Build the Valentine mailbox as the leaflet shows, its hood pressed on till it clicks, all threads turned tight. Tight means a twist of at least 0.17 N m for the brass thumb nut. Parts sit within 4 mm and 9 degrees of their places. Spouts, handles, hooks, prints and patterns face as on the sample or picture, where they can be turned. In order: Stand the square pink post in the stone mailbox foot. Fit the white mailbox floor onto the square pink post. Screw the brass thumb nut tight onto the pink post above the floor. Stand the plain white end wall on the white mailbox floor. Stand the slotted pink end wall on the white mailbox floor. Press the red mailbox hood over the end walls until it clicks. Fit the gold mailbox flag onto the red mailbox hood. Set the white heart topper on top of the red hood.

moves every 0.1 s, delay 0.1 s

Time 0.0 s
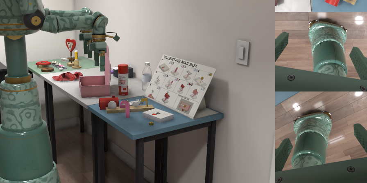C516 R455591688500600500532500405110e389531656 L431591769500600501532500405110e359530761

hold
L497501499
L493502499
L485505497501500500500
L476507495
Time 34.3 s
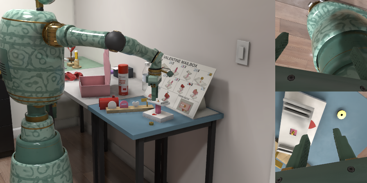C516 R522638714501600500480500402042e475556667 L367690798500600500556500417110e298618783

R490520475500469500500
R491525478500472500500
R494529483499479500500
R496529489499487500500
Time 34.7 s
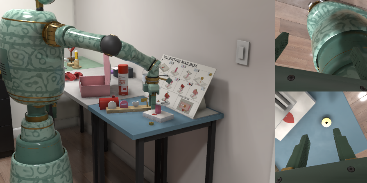C516 R518647704501600500522500403042e471559660 L367690798500600500556500417110e298618783

R497523495500494500500
R499515498500498500500
hold
R500502500
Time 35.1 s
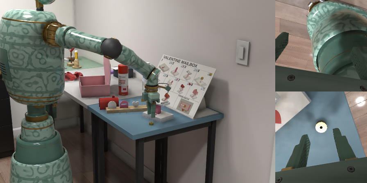C516 R518656701501600500531499405042e471563661 L367690798500600500556500417110e298618783

hold
hold
R500502500
R500507500
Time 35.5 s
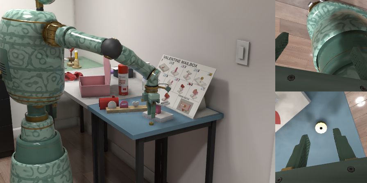C516 R518656701501600500531499405042e471563662 L367690798500600500556501417110e298618783

R500514500
R500519500
R500519500
R500515500
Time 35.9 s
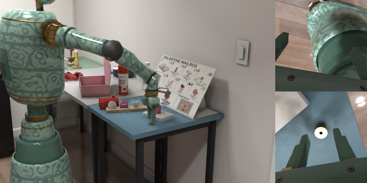C516 R518663701501600499531499405042e472565664 L367690798500600500556500417110e298618783

R499510500
R500505500
R500502500
hold
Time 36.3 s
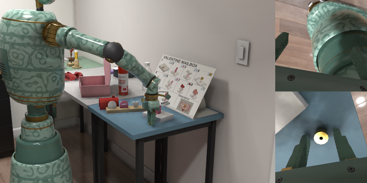C516 R518667701501600500531499405042e473568666 L367690798500600500556500417110e298618783

hold
R500500500500500500460
R500500500500500500460
R500500500500500500476
